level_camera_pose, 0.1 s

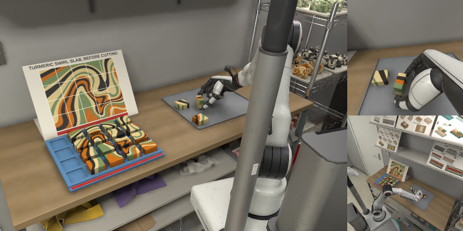R 165 688 1277, -60 79 -15, -23 1 97, 44, tips 22 21 177, 21 112 178, 9 61 105, -14 57 93, -30 56 84. Base. Camera 724, 2 52 86, 100 -4 0
R541672569440579485477501597044t500500500i500500500m500500500r500500500l500500500 B500500500

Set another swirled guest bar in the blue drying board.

R541672569440579485477501597042t500503500i500498500m500501499
